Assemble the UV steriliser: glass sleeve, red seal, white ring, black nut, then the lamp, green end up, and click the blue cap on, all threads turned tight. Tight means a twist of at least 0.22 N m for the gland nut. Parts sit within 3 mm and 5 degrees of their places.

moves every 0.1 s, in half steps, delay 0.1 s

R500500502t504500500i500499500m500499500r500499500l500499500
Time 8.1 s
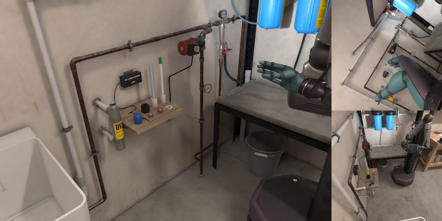C528 R583586464403484520520498598096t515488623i521606624m504606625r487607622l472604602e637517455

Rt506510501i501500500m500486501r500491501l500491505
Rt504516502i501490502m500485501r499485503l497487506
Rt502519502i500488503m499487502r497485502l496487506
Rt501518500i500489502m499485499r496485501l497487505
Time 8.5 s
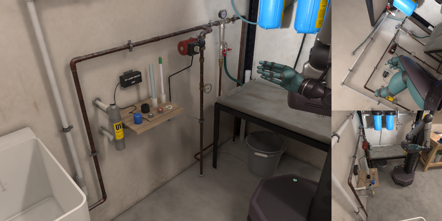C528 R583586464403484520520497598082t520500625i522600626m504593626r487596624l470593608e637517455

Ri500491501m500485498r498485500l498486503
Rt501507499i500494500m501485498r500485499l499486503
Ri500494500m501486497r502486498l500486502
Ri499494500m501486496r502486497l503487500
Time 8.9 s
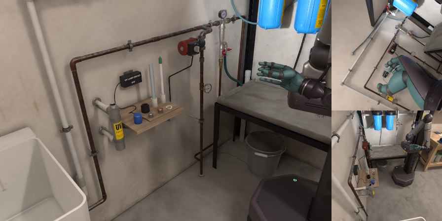C528 R583586464403484520520497598052t521514625i522588627m504576625r484577623l467576612e637517455

Ri499495499m501487495r502486497l504488500
Ri500496499m500487494r502487496l505488499
Ri500496499m500488494r502487495l505488498
Ri500495499m500488493r502487494l505488497
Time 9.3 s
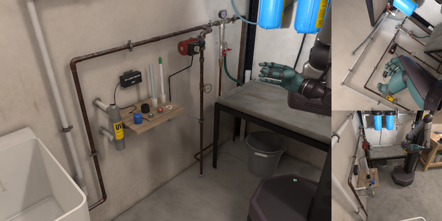C528 R583586464403484520520497598040t521515624i521582626m505558618r487559619l472560612e637517455

Rm501489492r501488493l505488496
Rm500490492r501488493l504490496
Rm500490491r501489492l503492496
Rm499491491r502490492l502495497
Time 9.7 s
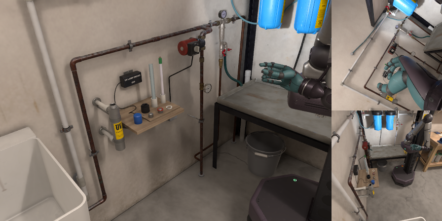C528 R583586464403484520520497598031t521515624i522578625m505544608r488544611l478545608e637517455

R503498503m500492490r502490491l502496497
Rm501492490r501491491l502497497
Rm501493490r501492490l502497497
Rm501494490r501493490l502497497
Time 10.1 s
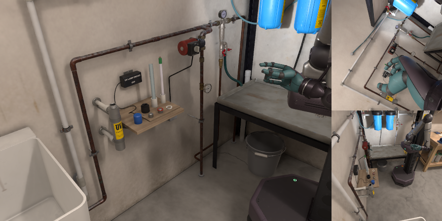C528 R583586464403484520520497598025t521515624i521577625m505533596r491532600l479539604e637517455

Rm500497492r501495491l503497497
Rm500499494r501497493l503498497
R500498502m500501495r500499494l503498497
R501492504m500501496r500500495l502499497e500494500
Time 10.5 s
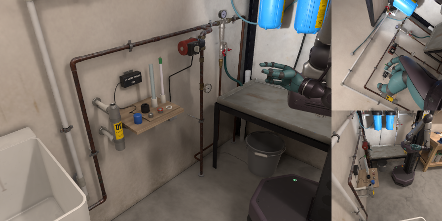C528 R583586464403484520520497598023t521515624i521577625m506529586r492526589l481536600e637516455

R501482504m500501496r500500495l502499497e500482500
R500468502m500501496r500500495l502498497e500470498
R500456502m500502496r500501496l502498496e500458500
R500444502m500502496r500501496l502498496e501448506
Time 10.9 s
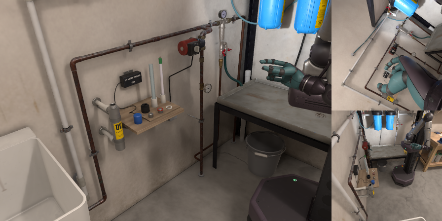C528 R583582464403484520520497598024t521515624i521577625m506531580r492526582l481534597e638514455

R500438502m500502496r500501496l502498496e502444510
R500442502m500502496r500501496l502498496e501446506
R500448502m500502496r499501496l502498496e500450500
R502450501m500502496r499502496l502499496e500452498
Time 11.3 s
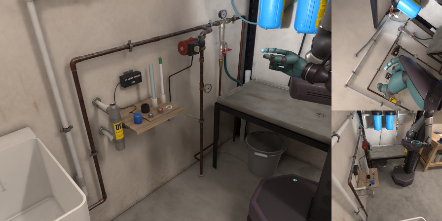C528 R583572464403484520520497598026t521515624i521577625m506534575r492527577l481532592e638504457

R502452501r499502497l502499496e499452496
R502450501m500501499r500502497l502499496e500452498
R501450504r500502497l502499496e500452498
R500452502r500502497l502499496e500452498
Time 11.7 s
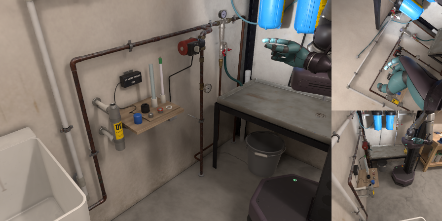C528 R583563464403484520520497598027t521515624i521577625m506536572r491530572l482530588e638495457

R500450502r500502497l502499496e500452498
R500450502r500502497l502499496e498452499
R500450502l502500496e498452499
R501450504l502500496e500452498
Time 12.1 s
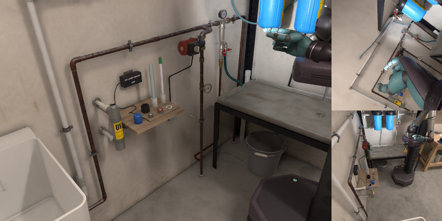C528 R583554464403484520520497598027t521515624i521577625m506536572r491532567l482529583e638486457

R501452504l502500496e500452498
R503452503l502500496e500452498
R502452501l501500496e500452498
R500454502l501500496e497454495
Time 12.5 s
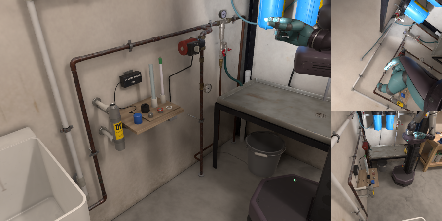C528 R583546464403484520520497598027t521515624i521577625m506536572r491533566l483529579e638478457

R500464502l501500496e495460487
R500478502l501501496e495476489
Rl501501496e496490493
Rl501501496
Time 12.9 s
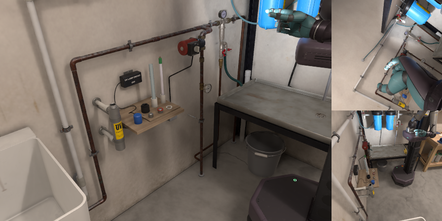C528 R583540464403484520520497598027t521515624i521577625m506536572r491533567l482529574e637471455

Rl501501496
Rl501501496
Rl501501496
Rl501501496
Rl501502497 B501502500
Rl501502497 B505508500
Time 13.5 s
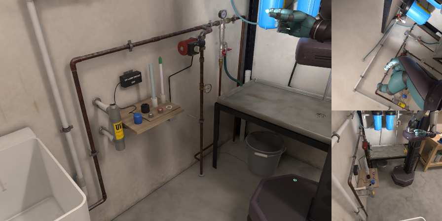C528 R583540464403484520520497598027t521515624i521577625m506536572r491533566l481531567e637470455

Rl500502497 B510516500
Rl500502497 B515525500
Rl501501497 B520533500
B524540500
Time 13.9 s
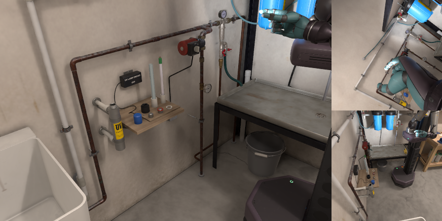C528 R575540460403484520520497598027t521515624i521577625m506536572r491533566l480533563e631470452

Rl501500499 B527545501
B530550501
B533555500
B535558500
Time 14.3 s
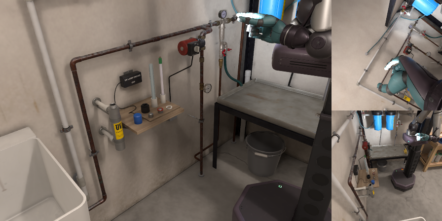C528 R554540451403484519520497598027t521515624i521577625m506536572r491533567l481533562e611470443

B536559500
B536559501
B536558501
B534556500
